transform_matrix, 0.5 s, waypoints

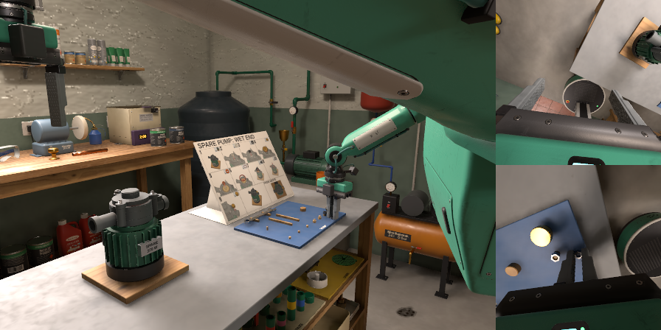R 346 -648 843, 1 1 -100, -89 46 0, 12. L 657 192 1225, 0 0 -100, 0 -100 0, 110. Base. Camera 229 518 1265, 33 -92 -21, -94 -34 -1
right matrix: -0.456 -0.890 0.007 0.346 -0.890 0.456 0.007 -0.648 -0.009 -0.004 -1.000 0.843; gripper: 0.012
left matrix: 1.000 0.001 -0.002 0.657 0.001 -1.000 0.001 0.192 -0.002 -0.001 -1.000 1.225; gripper: 0.110
base: 0.000 0.000 0.000

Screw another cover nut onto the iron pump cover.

right matrix: -0.456 -0.890 0.009 0.354 -0.890 0.456 0.006 -0.636 -0.009 -0.005 -1.000 0.885; gripper: 0.000
left matrix: 1.000 0.000 0.000 0.657 0.000 -1.000 0.007 0.193 0.000 -0.007 -1.000 1.225
base: 0.000 0.000 0.001
